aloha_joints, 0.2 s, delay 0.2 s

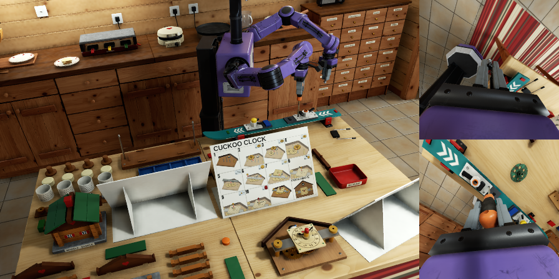R joints 120 54 75 126 75 107 50, 375 -161 236, 3 -1 -100, -24 -97 1, 33. L joints 117 29 56 88 -39 -87 -62, 536 141 169, 0 0 -100, 70 -71 0, 12. Torso joints 736. Base. Camera 246 -1825 1078, -17 80 -57, 98 17 -6
[2.040, 0.503, 0.985, 1.537, -0.682, -1.517, -1.077, 0.13, 2.090, 0.938, 1.316, 2.207, 1.300, 1.868, 0.873, 0.35, 0.736, 0.000, 0.000, 0.000]

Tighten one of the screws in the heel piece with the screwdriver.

[2.039, 0.503, 0.985, 1.538, -0.684, -1.515, -1.077, 0.00, 2.126, 0.959, 1.276, 2.210, 1.343, 1.815, -0.257, 0.00, 0.737, 0.000, 0.000, 0.000]
